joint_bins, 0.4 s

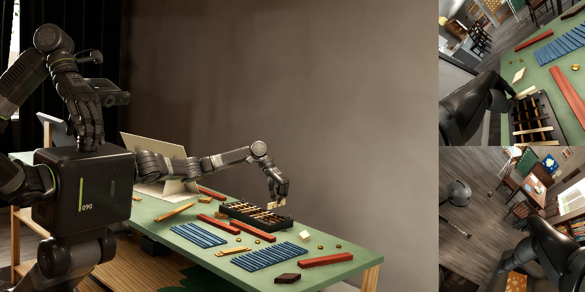R joints 136 44 -69 80 -91 115 -143, 420 -272 1363, 0 0 -100, 100 0 0, 96, tips 15 -12 123, 21 106 124, 4 106 125, -13 107 122, -28 104 102. L joints 132 113 -97 69 92 -78 -39, 242 753 981, 7 0 -100, -99 -10 -7, 0, tips 15 -36 125, 16 -54 126, 6 -43 71, -10 -41 63, -22 -39 57. Torso joints 265. Base. Camera 1371 -877 1572, -66 73 -19, 73 68 7

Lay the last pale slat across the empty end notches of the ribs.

128 128 128 128 128 128 128 255 128 128 128 128 128 128 128 128 128 128 128 128 128 128 128 141 128 107 101 142 125 82 0 128 128 128 128 128 128 128 128 128 128 128 128 128 128 128 128 128 128 128
